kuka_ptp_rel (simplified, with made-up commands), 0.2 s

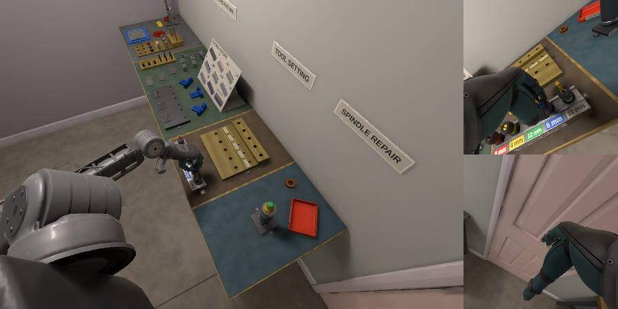R joints -1 70 49 135 85 -107 31, 344 -400 484, 0 0 -100, 100 0 0, 96, tips 15 -12 123, 21 106 124, 4 106 125, -13 107 122. L joints -53 22 43 122 60 -51 -25, 245 511 67, 0 0 -100, -100 0 0, 17, tips 17 -31 124, 24 -63 125, 6 -62 124, -11 -42 57. Torso joints 688. Base. Head 63 56. Camera 192 64 781, 25 50 -83, 89 -45 0

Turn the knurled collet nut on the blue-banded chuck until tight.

R: PTP_REL {A1 -0.17, A2 -0.36, A3 0.02, A4 0.23, A5 -0.24, A6 -0.05, A7 -0.08}
L: PTP_REL {A1 2.19, A2 2.90, A3 1.08, A4 -4.79, A5 11.30, A6 -6.54, A7 -18.49}
L: GRIP(2.1)
L: SET_ring({ring_x -0.3, ring_y -1.2, ring_z -1.2})
SET_torso({t1 1.7})
